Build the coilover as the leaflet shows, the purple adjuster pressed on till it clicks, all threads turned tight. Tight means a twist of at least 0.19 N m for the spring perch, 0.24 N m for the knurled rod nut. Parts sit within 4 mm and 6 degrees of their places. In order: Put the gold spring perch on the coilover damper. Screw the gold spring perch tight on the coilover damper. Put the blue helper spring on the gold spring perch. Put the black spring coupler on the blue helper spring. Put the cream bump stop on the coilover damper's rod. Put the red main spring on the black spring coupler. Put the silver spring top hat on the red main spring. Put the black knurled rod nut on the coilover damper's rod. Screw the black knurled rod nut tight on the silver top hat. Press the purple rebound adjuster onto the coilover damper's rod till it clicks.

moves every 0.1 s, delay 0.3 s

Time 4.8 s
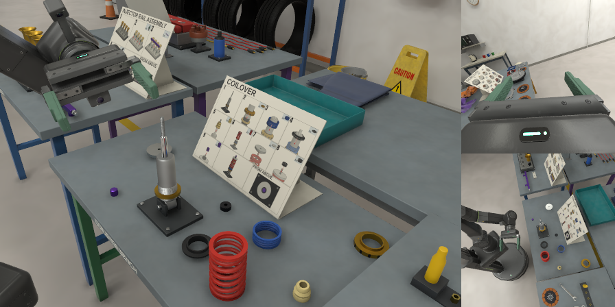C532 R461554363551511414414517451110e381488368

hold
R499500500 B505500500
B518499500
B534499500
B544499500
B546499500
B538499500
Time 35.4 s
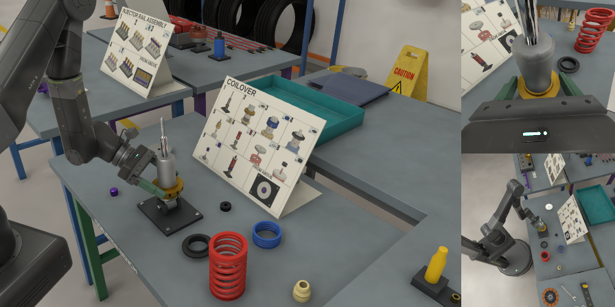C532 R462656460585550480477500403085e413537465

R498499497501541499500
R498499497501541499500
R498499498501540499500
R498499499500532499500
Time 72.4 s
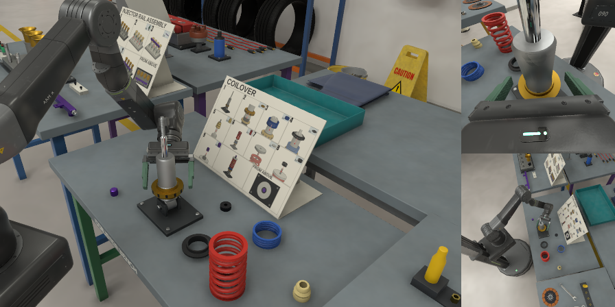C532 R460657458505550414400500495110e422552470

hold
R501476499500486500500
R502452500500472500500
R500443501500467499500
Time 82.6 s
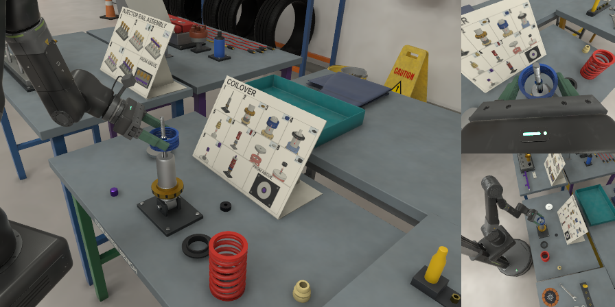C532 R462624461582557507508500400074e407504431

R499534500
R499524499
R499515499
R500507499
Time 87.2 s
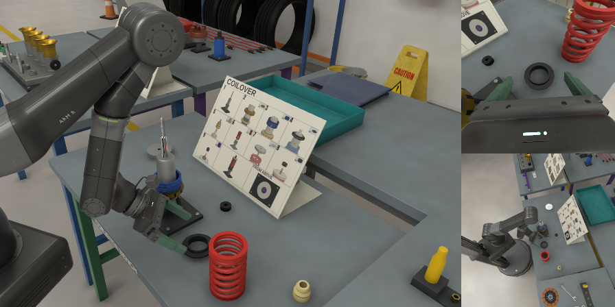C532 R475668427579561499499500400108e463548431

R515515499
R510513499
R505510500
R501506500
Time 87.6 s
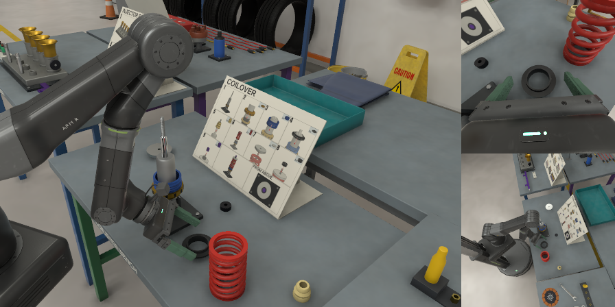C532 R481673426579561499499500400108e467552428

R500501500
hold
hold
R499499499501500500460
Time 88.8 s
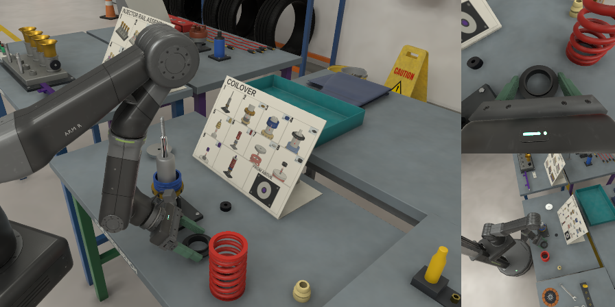C532 R484678426579562499499500400081e470556426

hold
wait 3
R496476500
R492452502
R483442504500499500500
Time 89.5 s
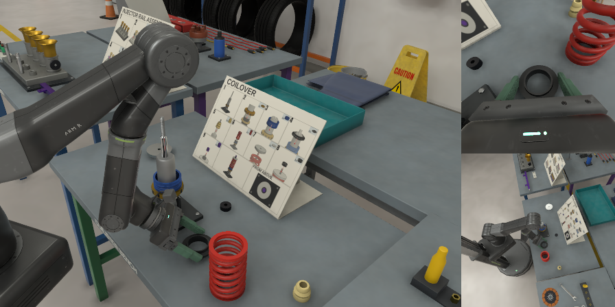C532 R484678426579562499498500400081e469556426

R476443506500498500500
R473444507
R472445507500499499500
R472444507500498499500
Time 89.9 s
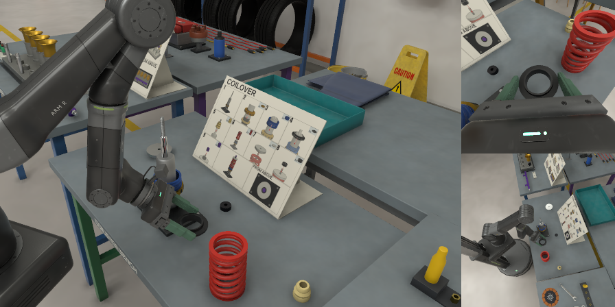C532 R479658428579562500500500400081e459537425

R472444508
R472445510500499500500
R473445513500498500500
R476446520500498500500
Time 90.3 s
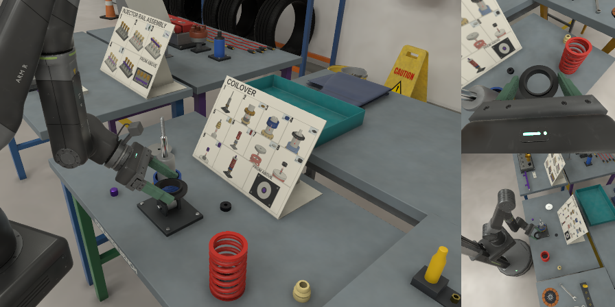C532 R467634431579561502502500400081e433511422

R480449527500498500500
R486458538500498500500
R493469546500498500500
R500483543
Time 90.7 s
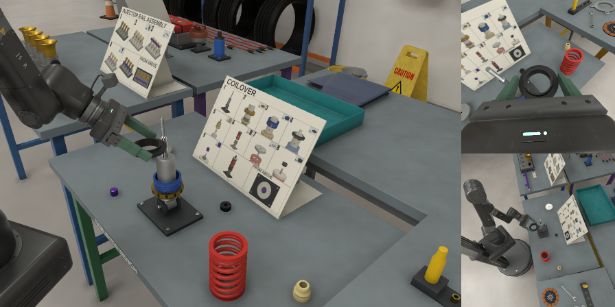C532 R456610439579562504505500400081e398492406

R504494533500499500500
R504499517
R502499505
R500499499
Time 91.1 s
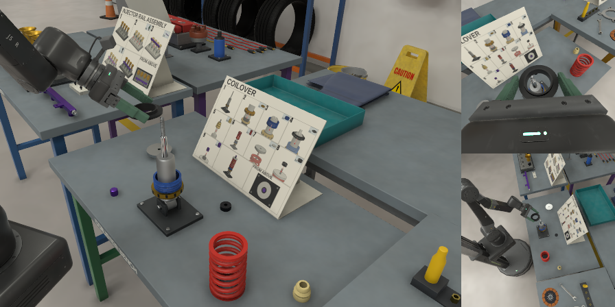C532 R453599455578562506507500400081e388489402

hold
hold
hold
hold
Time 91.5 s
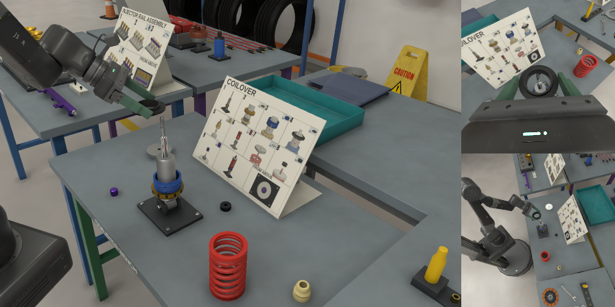C532 R454598460578562507508500400081e388490405

R501500499
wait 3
R513510502
R524522504
R520535503
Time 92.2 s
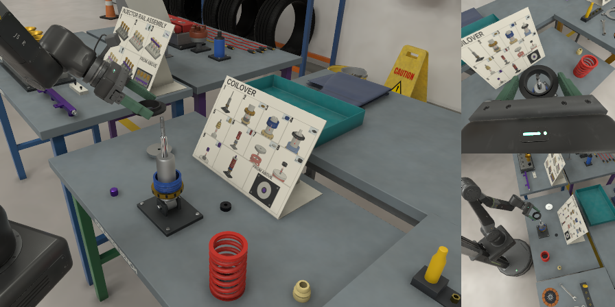C532 R455599459578562507508500400081e389490405

R507544501
R500548500500499499500
R499547500
R499537500
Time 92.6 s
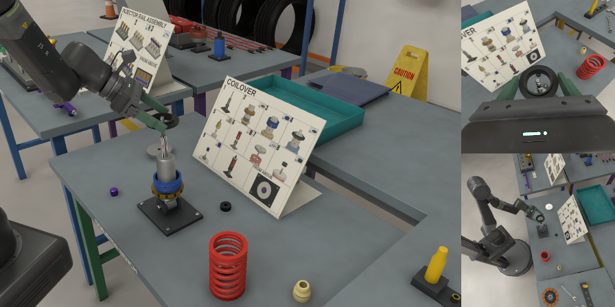C532 R462608461578562506508500400081e397494415

R500526499
R499518498
R499515499
R499520499
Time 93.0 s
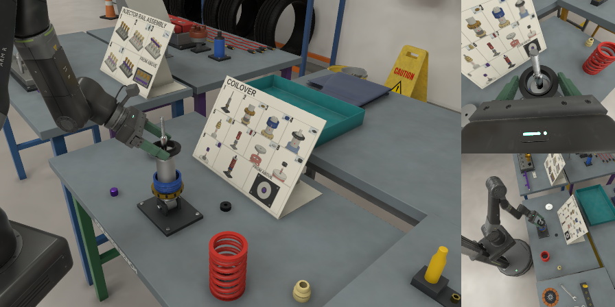C532 R462629461579561507509500400081e409505432

R500526500
R500526500
R500523499
R500518499
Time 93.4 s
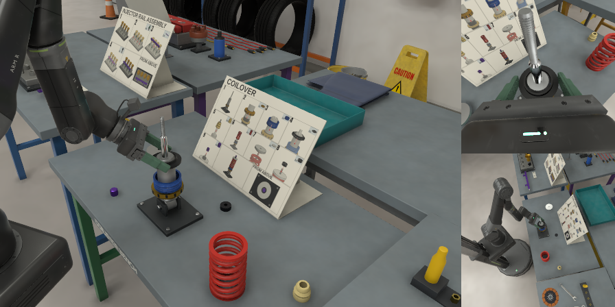C532 R462638461579561507509500400081e415511439

R500512500
R500506500
hold
hold
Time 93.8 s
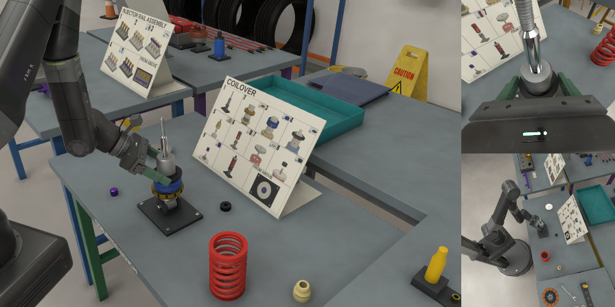C532 R462647461579561507509500400081e421520447

R500500500500500500525
hold
hold
R500500499
hold
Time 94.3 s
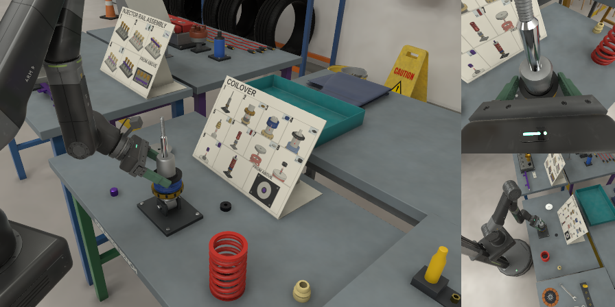C532 R462648461579561507509500400081e422522448

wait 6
R499498499
hold
hold
hold
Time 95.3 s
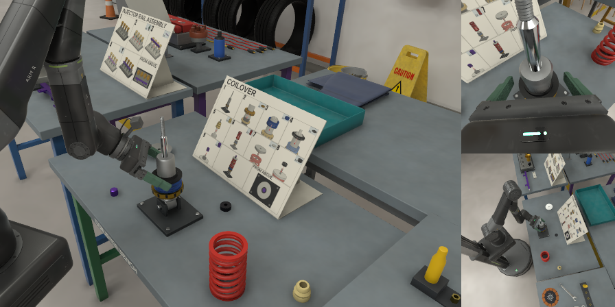C532 R462648461579561507509500400106e422522448

R498477499498498501500
R495454498496496501500
R493445496497495501500
R494447497498494501500
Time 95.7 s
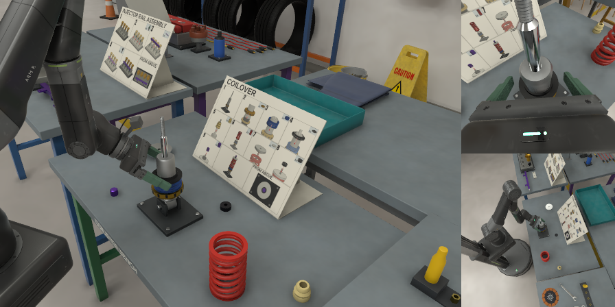C532 R462647461578562507509499400106e422522448

R495447498499494500500
R495446499501494500500
R496446497502493500500
R499449493502492501500
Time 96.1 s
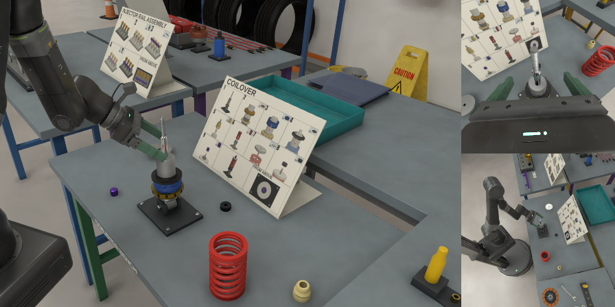C532 R459624460577563511518496402106e408503429

R512460481500493504500
R525474468498495507500
R535487460497496508500
R537496458498496508500
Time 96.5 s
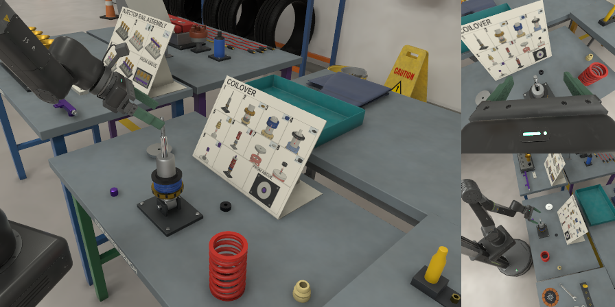C532 R458603458575564520527498404106e393490403

R534500462499496506500
R530500467500497504500
R527500471500497502500
R525499473501496501500
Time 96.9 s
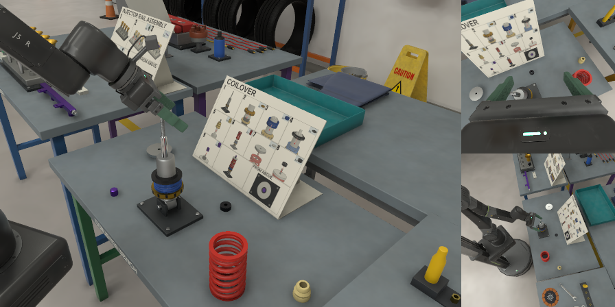C532 R474596440564573524535500406106e388487388

R525499474502496499500
R527500473502495498500
R531502469503494496500
R535505465503494494500
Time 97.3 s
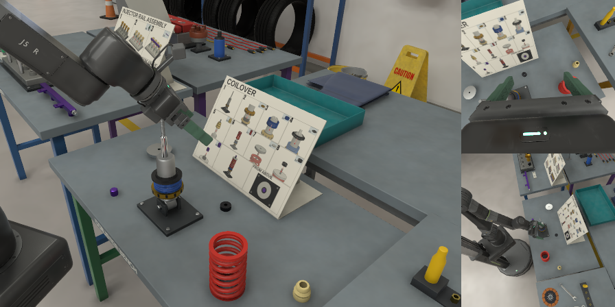C532 R484596429560575528540502409106e392488386

R539511463503494493500
R540518463503493493500
R539526465502494492500
R537532469502495492500
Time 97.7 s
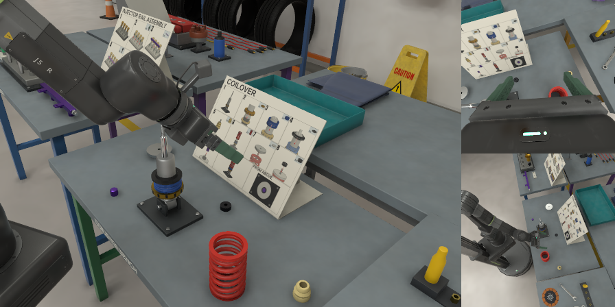C532 R498597415561570537549504413106e402489385

R533539474502496493500
R530545477501496495500
R526549481501497496500
R523551484501498497500
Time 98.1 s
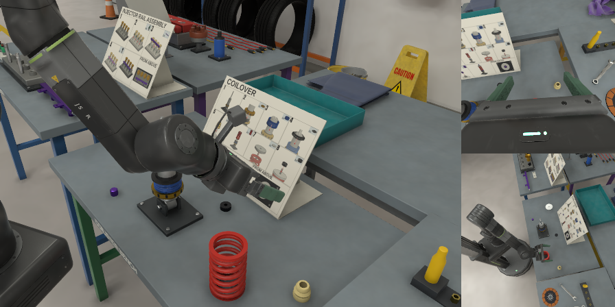C532 R515609400564561546557502418106e427498380

R521554488500499498500
R519556491500499499500
R516557493
R514555494500499500500
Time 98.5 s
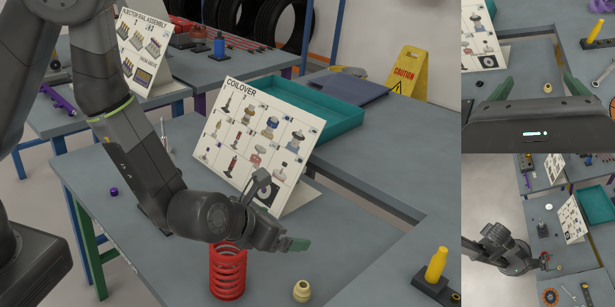C532 R529633390565556551562499421106e452515373

R510545497
R506532498
R503516499500500500500
hold
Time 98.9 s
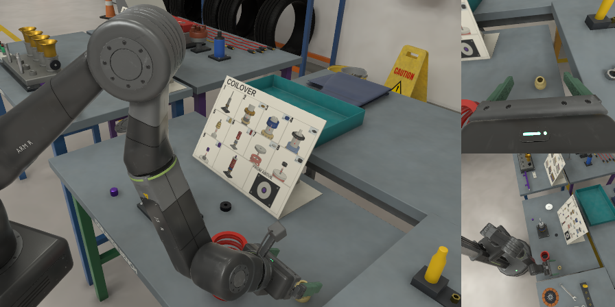C532 R536658387565556552563500423106e470537369

R499499500
hold
hold
hold
R499499501
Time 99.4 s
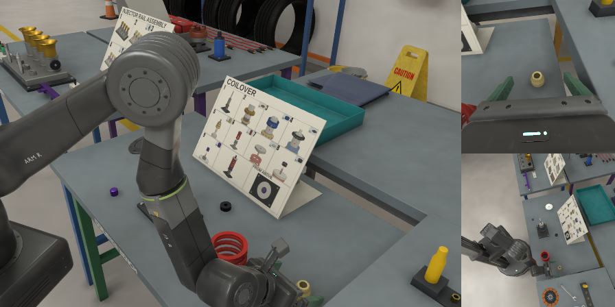C532 R538664386564556552563500423106e475545368

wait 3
R504510506500500500460
R509520511
R511524513
R510522511
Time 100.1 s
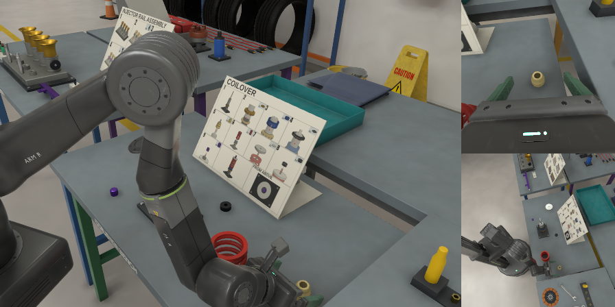C532 R538664387565556552563500422106e475545368

R507518508
R504513505
R502507502
hold
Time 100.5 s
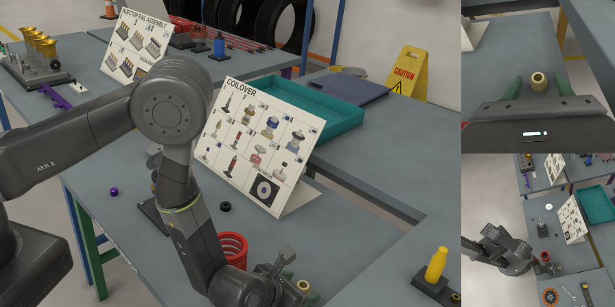C532 R542674391564556553563500423066e479554372

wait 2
R499499500500500500460
R499500500500500500460
R499500500500500500460
R499499500500500500460
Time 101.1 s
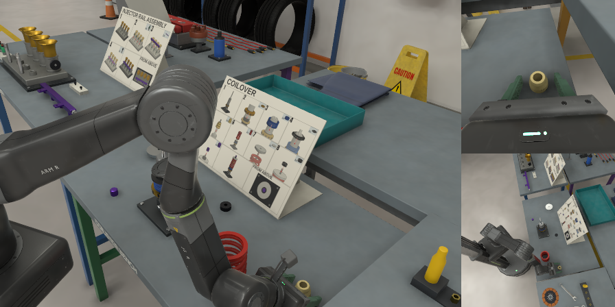C532 R544678393564556552563500423066e481558374

R499499500500500500461
hold
hold
hold
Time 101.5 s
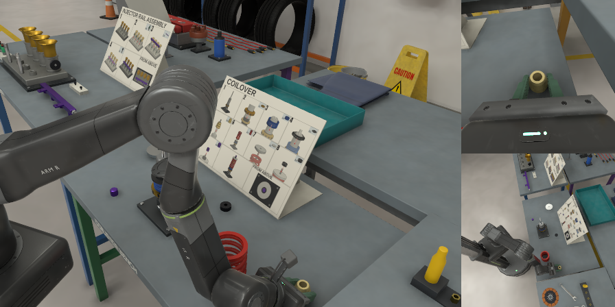C532 R544678393564556552563500423036e481558373

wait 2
R498476501
R496453503500500501500
R490443506500500503500
R484445509501500506500
R475451515500500511500
R466458520498500515500
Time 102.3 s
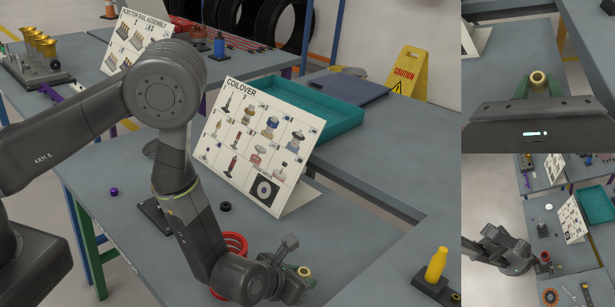C532 R543668393564556552563500422036e477549374

R459464523496501517500
R456468524493503517500
R455470525491504514500
R455472525490505511500
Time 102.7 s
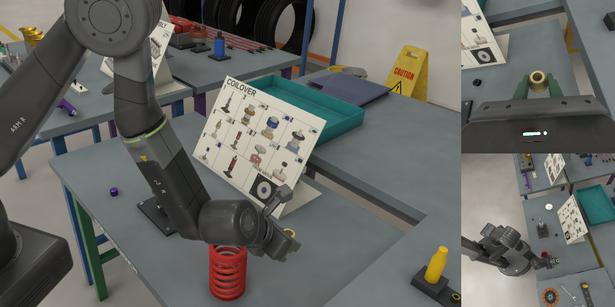C532 R533646399555566551562509422036e462525377

R456473524489506507500
R459475522489506503500
R465479519492505500500
R471483517494504499500
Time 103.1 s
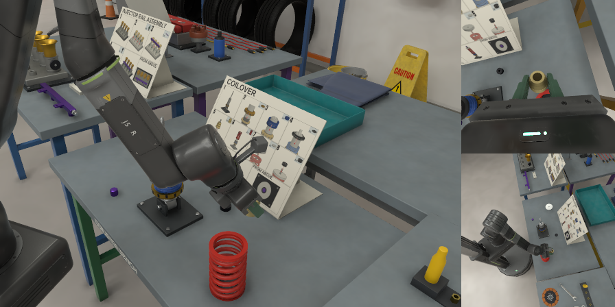C532 R514633410542582539554511417036e442507384

R474484516495504497500
R475484515496504495500
R474484515497503494500e472489501
R475483515498503493500e472490497
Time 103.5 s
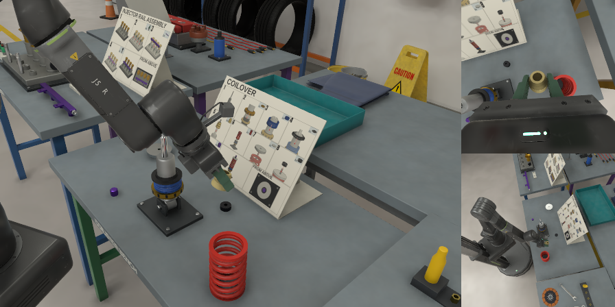C532 R498623419544587524547500412036e425497389

R476483516500502492500e473491497
R475483517502501492500
R474483518503501491500
R473480520505500489500
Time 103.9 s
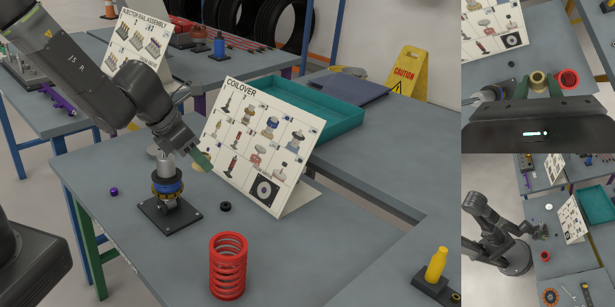C532 R486615426554582516541491409036e412492391

R467476524509498487500
R463474527513497487500
R467477525513497489500
R475483520511497492500
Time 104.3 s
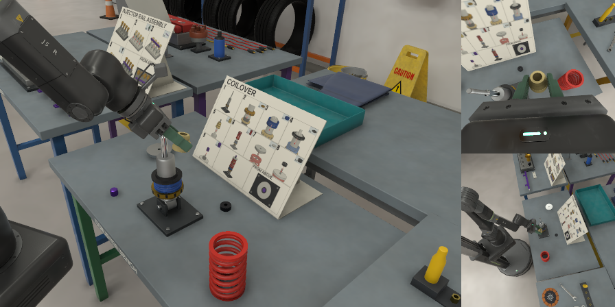C532 R475607434567572520539490408036e400489390

R487491511506497496500
R496497504502499499500
hold
hold
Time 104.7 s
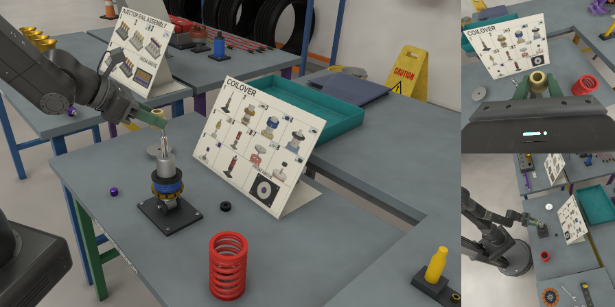C532 R462598444575556534542499409036e389487386

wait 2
R500500499
R501501499
hold
R500500500
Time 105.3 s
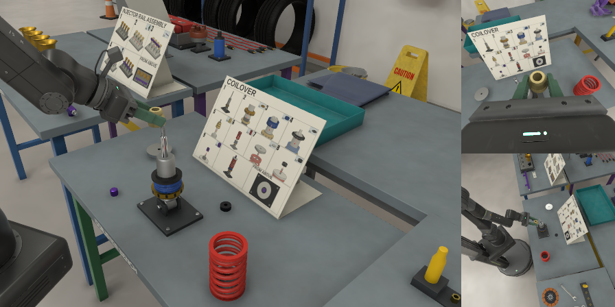C532 R462598444575556535542500409036e388487386

hold
hold
R499500519
R499501537
R499505542
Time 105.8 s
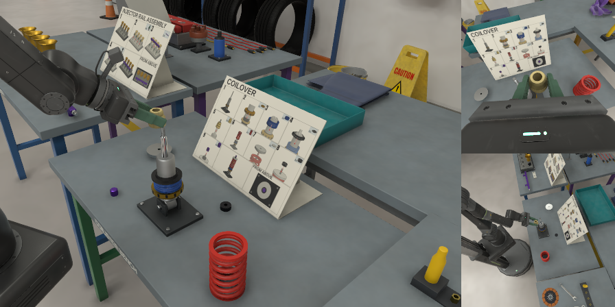C532 R462598444575556535542500409036e388487386

R499509535
R499519520
R499529506
R500532501
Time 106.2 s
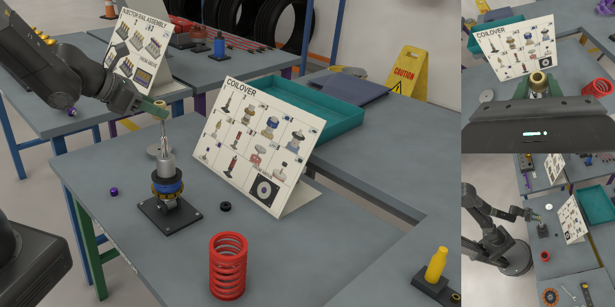C532 R462600458575556535542500409036e394489395

R500530500
R499525499
R499521499
R499525499
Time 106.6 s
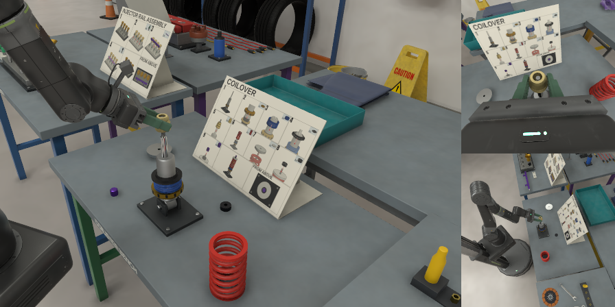C532 R462612462575556535542500409036e406494408

R500530500
R500527501
R500518500
R499509500
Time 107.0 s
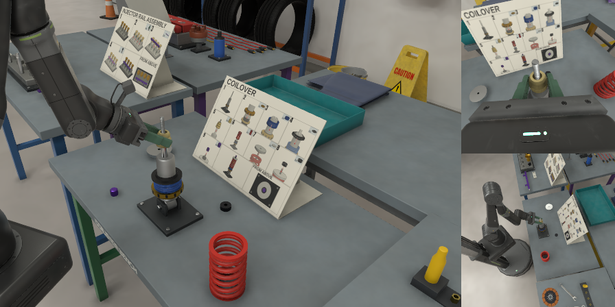C532 R462622462575556535542500409036e416500418

hold
hold
R499500500500500500528
hold
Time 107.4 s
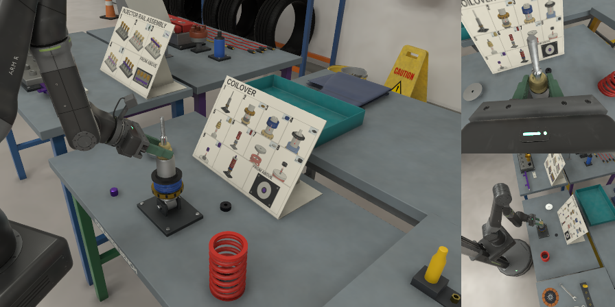C532 R462630462575556535542500409036e424507426

hold
hold
hold
hold
R500499499
